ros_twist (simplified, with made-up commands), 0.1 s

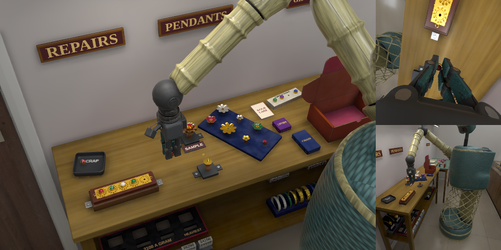R 650 73 100, -1 -1 -100, 91 -41 0, 11. Base. Camera -14 701 1095, 49 -52 -70, -73 -68 -1

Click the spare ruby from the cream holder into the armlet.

twist: {linear: {x: 0.033, y: 0.243, z: -0.005}, angular: {x: 0.01, y: -0.01, z: -0.06}}
gripper: {position: 0.000}
cmd_vel: {linear: {x: 0.000, y: 0.000}, angular: {z: 0.00}}
